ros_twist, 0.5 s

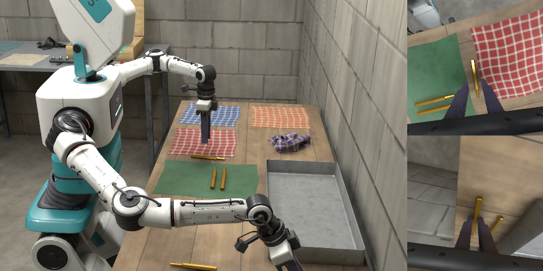R 684 -461 19, 50 -1 -87, 2 100 0, 15. L 426 283 92, 0 0 -100, 20 98 0, 34. Base. Camera 432 -1441 876, -1 91 -41, 100 1 0

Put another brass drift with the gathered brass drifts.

right_twist: {linear: {x: -0.025, y: 0.002, z: 0.061}, angular: {x: 0.00, y: 0.00, z: 0.00}}
right_gripper: {position: 0.000}
left_twist: {linear: {x: 0.000, y: 0.000, z: 0.000}, angular: {x: 0.00, y: 0.00, z: 0.00}}
left_gripper: {position: 0.034}
cmd_vel: {linear: {x: 0.000, y: 0.000}, angular: {z: 0.000}}
